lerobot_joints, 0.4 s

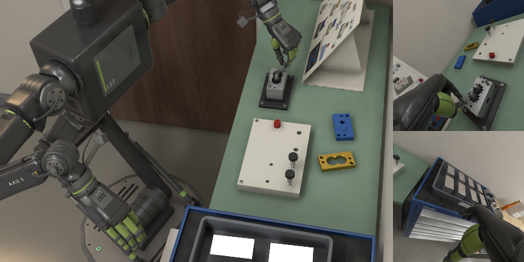R joints 13 83 9 125 76 -82 34, 401 -374 204, 0 0 -100, 100 0 0, 96, tips 15 -12 123, 21 106 124, 4 106 125, -13 107 122, -28 104 102. L joints 98 98 -104 122 74 -48 19, 400 396 94, 4 -1 -100, -98 18 -4, 0, tips 16 -39 124, 16 -57 125, 7 -45 63, -10 -43 56, -22 -42 51. Torso joints 418. Base. Camera 1031 -796 1302, -44 51 -74, 82 57 -10
{"right_j1.pos": 13.0, "right_j2.pos": 82.8, "right_j3.pos": 9.4, "right_j4.pos": 124.9, "right_j5.pos": 76.1, "right_j6.pos": -81.9, "right_j7.pos": 33.8, "right_grip.pos": 100, "right_thumb_x.pos": 15.0, "right_thumb_y.pos": -12.0, "right_thumb_z.pos": 123.1, "right_index_x.pos": 21.1, "right_index_y.pos": 105.6, "right_index_z.pos": 124.2, "right_middle_x.pos": 4.0, "right_middle_y.pos": 106.3, "right_middle_z.pos": 125.3, "right_ring_x.pos": -12.5, "right_ring_y.pos": 106.7, "right_ring_z.pos": 121.6, "right_little_x.pos": -28.1, "right_little_y.pos": 104.4, "right_little_z.pos": 102.2, "left_j1.pos": 97.9, "left_j2.pos": 97.5, "left_j3.pos": -103.6, "left_j4.pos": 122.0, "left_j5.pos": 74.2, "left_j6.pos": -47.8, "left_j7.pos": 19.2, "left_grip.pos": 0, "left_thumb_x.pos": 15.8, "left_thumb_y.pos": -39.2, "left_thumb_z.pos": 123.8, "left_index_x.pos": 16.4, "left_index_y.pos": -57.3, "left_index_z.pos": 124.7, "left_middle_x.pos": 6.7, "left_middle_y.pos": -44.7, "left_middle_z.pos": 63.2, "left_ring_x.pos": -10.3, "left_ring_y.pos": -42.7, "left_ring_z.pos": 56.1, "left_little_x.pos": -22.0, "left_little_y.pos": -41.9, "left_little_z.pos": 50.8, "t1.pos": 418.1, "forward.pos": 0.0, "left.pos": 0.0, "turn_left.pos": 0.0}

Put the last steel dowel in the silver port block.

{"right_j1.pos": 13.0, "right_j2.pos": 82.8, "right_j3.pos": 9.4, "right_j4.pos": 124.9, "right_j5.pos": 76.1, "right_j6.pos": -81.9, "right_j7.pos": 33.8, "right_grip.pos": 100, "right_thumb_x.pos": 14.9, "right_thumb_y.pos": -12.0, "right_thumb_z.pos": 123.1, "right_index_x.pos": 21.1, "right_index_y.pos": 105.6, "right_index_z.pos": 124.3, "right_middle_x.pos": 3.9, "right_middle_y.pos": 106.3, "right_middle_z.pos": 125.3, "right_ring_x.pos": -12.6, "right_ring_y.pos": 106.7, "right_ring_z.pos": 121.6, "right_little_x.pos": -28.2, "right_little_y.pos": 104.3, "right_little_z.pos": 102.2, "left_j1.pos": 96.7, "left_j2.pos": 97.3, "left_j3.pos": -104.6, "left_j4.pos": 121.8, "left_j5.pos": 72.8, "left_j6.pos": -46.0, "left_j7.pos": 19.9, "left_grip.pos": 0, "left_thumb_x.pos": 17.3, "left_thumb_y.pos": -49.0, "left_thumb_z.pos": 120.7, "left_index_x.pos": 18.0, "left_index_y.pos": -47.7, "left_index_z.pos": 121.1, "left_middle_x.pos": 6.6, "left_middle_y.pos": -44.8, "left_middle_z.pos": 63.1, "left_ring_x.pos": -10.6, "left_ring_y.pos": -42.1, "left_ring_z.pos": 56.0, "left_little_x.pos": -21.4, "left_little_y.pos": -41.4, "left_little_z.pos": 51.0, "t1.pos": 418.1, "forward.pos": 0.0, "left.pos": 0.0, "turn_left.pos": 0.0}
